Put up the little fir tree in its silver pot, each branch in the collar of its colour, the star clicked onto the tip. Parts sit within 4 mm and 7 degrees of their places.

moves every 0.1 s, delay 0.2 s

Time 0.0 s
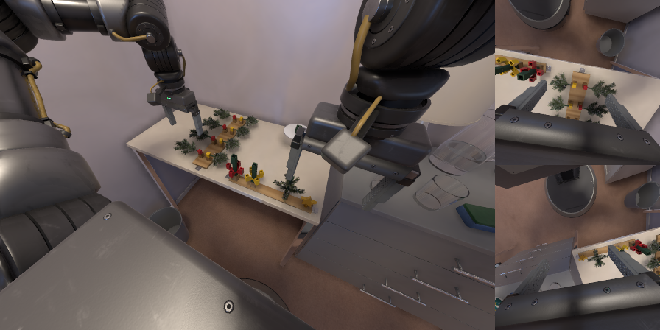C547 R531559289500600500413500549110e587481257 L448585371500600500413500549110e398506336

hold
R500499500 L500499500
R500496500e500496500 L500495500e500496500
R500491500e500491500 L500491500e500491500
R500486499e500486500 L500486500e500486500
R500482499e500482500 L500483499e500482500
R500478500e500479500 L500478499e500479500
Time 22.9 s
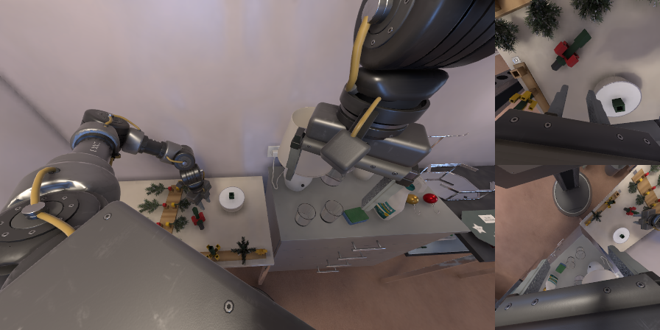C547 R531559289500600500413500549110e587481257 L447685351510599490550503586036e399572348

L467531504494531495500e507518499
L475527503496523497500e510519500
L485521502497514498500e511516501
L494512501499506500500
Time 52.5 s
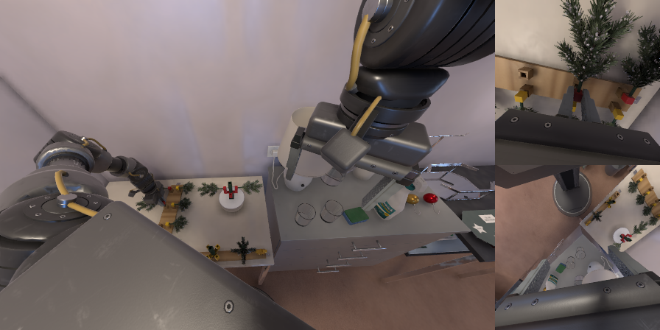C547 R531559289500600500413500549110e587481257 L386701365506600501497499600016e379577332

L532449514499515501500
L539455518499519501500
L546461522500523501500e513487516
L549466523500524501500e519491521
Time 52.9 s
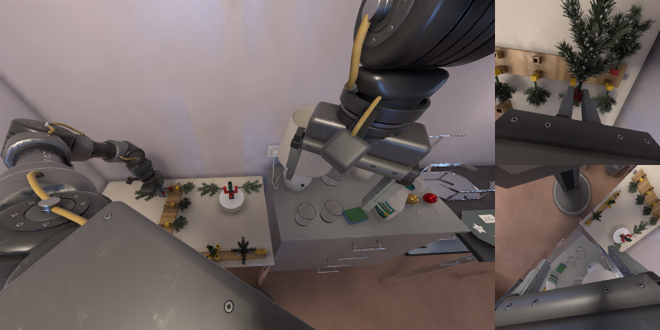C547 R531558289500600500413500549110e587481257 L393682369506600500509499600016e374566330

L552470523500525501500e526494527
L554474521500526502500
L557478519501528501500
L560483516501529501500
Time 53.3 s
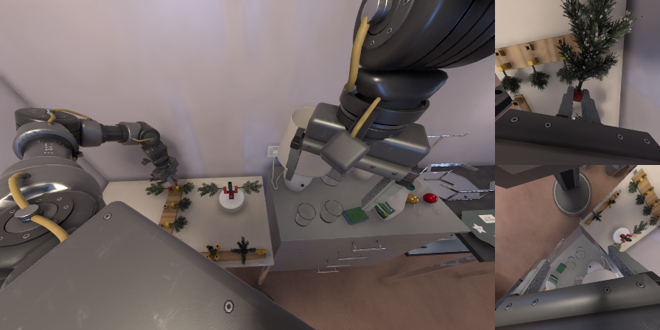C547 R531559289500600500413500549110e587481257 L411668377505600498540499592016e380562337

L561490512501529501500
L563496508501530501500
L563504503501530501500
L562509500501530501500e550504523
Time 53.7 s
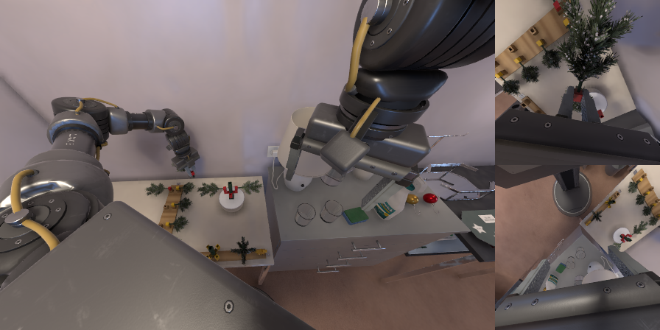C547 R531559289500600500413500549110e587481257 L435661383503600498572499570016e395561348

L560515498501529501500e552506520
L557518497501527500500e551508516
L551523496501524500500
L544526496501521500500
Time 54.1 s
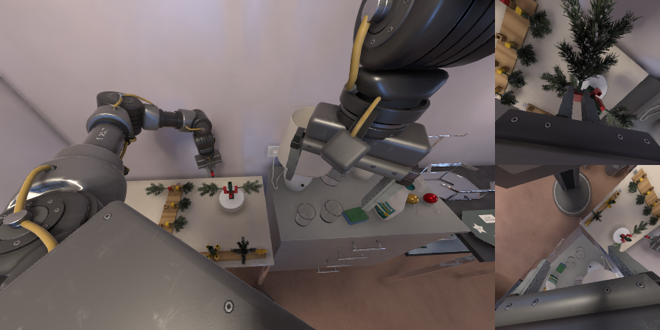C547 R531559289500600500413500549110e587481257 L459664383500600499594500535016e414563357

L528527497501514500500
L514522499501507500500
L504514500
hold
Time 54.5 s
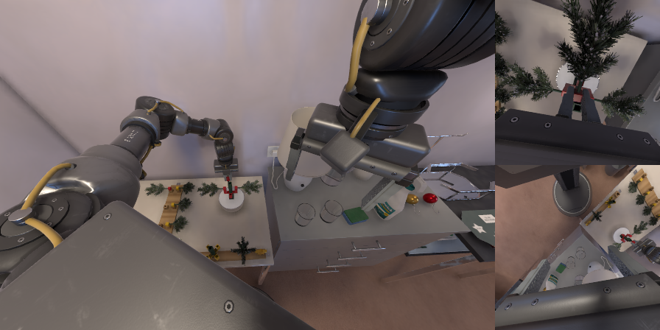C547 R531559289500600500413500549110e586481257 L476674382500600499600500507016e431569360

L500500500
hold
hold
hold
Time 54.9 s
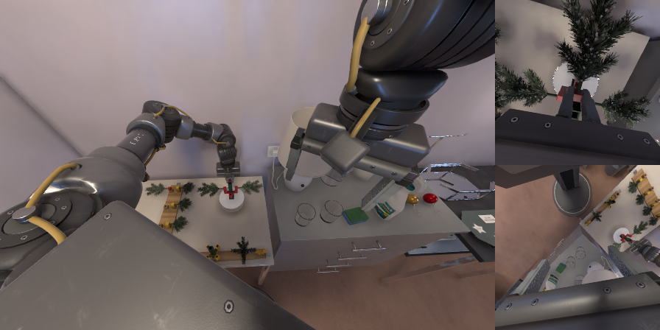C547 R531559289500600500413500549110e587481257 L478677382500600500600500505016e434571360

hold
hold
L500505501
L500510501
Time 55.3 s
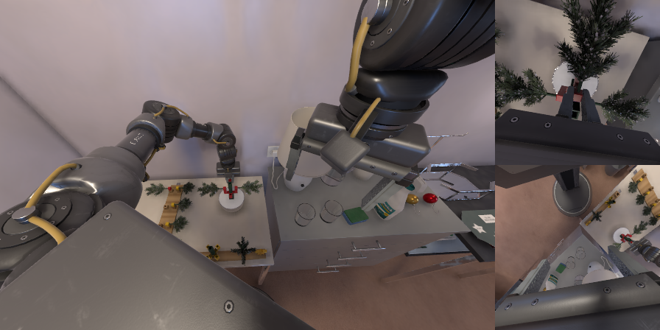C547 R531559289500600500413500549110e587481257 L477677382500600500600500505016e434571360

L500514501
L500514500
L500512499
L500509500
